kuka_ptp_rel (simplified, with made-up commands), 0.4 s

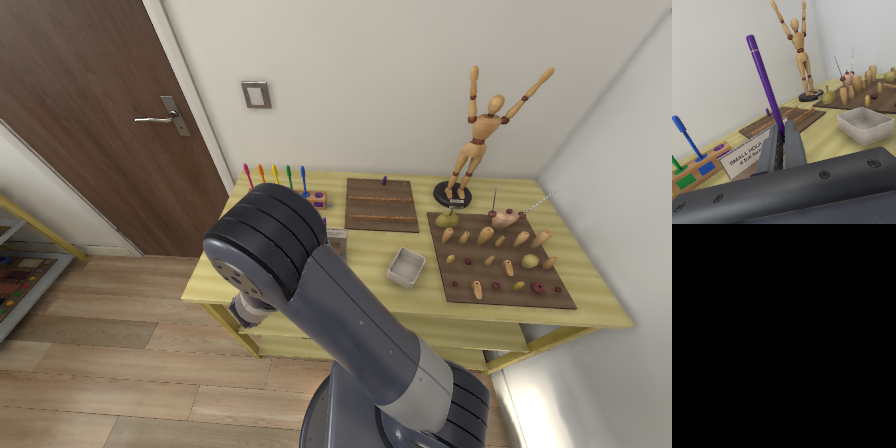R joints -66 50 103 -76 97 154, 386 212 139, 77 -64 0, -64 -77 0, 6. Torso joints 441. Base. Head 4 50. Camera 17 160 662, 64 4 -76, 7 -100 0

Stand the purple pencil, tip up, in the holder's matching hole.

PTP_REL {A1 1.36, A2 -11.49, A3 0.93, A4 -0.56, A5 -4.18, A6 -7.05}
GRIP(0.0)
